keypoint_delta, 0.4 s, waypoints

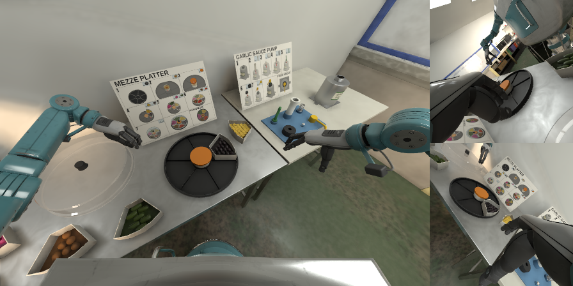R 290 393 253, 0 100 -1, -68 1 73, 96, tips 15 -12 123, 24 106 124, 7 107 125. L -314 439 338, 35 94 -3, -93 35 13, 16, tips 15 -31 124, 24 -62 126, 6 -62 125. Base. Head 0 52. Camera 566, 0 78 62, 100 0 0

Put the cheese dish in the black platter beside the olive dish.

R501500500499501500499500500t500500501i500501500m500500500 L501500500504499499495502501t500500500i500500500m499500500 B506492638 E500500
